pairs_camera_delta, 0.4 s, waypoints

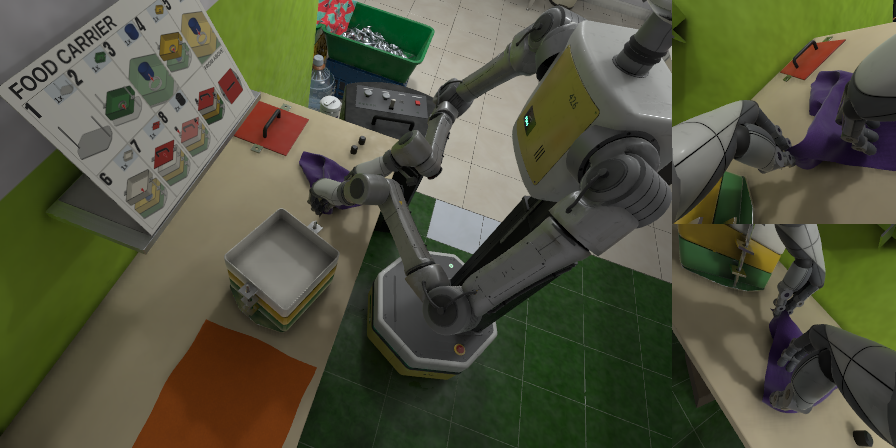R 79 -89 1227, -14 54 83, -99 -2 -16, 41, tips 14 22 135, 25 79 136, 6 80 136, -11 80 131. L -37 -52 1157, -18 51 84, 81 56 -17, 0, tips 17 -41 136, 24 -53 135, 6 -52 135, -11 -51 131. Base. Camera 1817, 14 -54 -83

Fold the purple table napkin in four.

R: position x=-2 y=+14 z=+18 rotation rx=-0.1 ry=-0.3 rz=-0.3 grip=-1 thumb thumb_x=+0 thumb_y=+0 thumb_z=+0 index index_x=+0 index_y=-1 index_z=+0 middle middle_x=+0 middle_y=+0 middle_z=+0 | L: position x=+0 y=+0 z=+0 thumb thumb_x=+2 thumb_y=-24 thumb_z=-9 index index_x=-2 index_y=+11 index_z=-5 middle middle_x=+0 middle_y=+6 middle_z=-3 ring ring_x=+0 ring_y=+0 ring_z=+0 | base forward=+0 left=+0 turn_left=+0.0
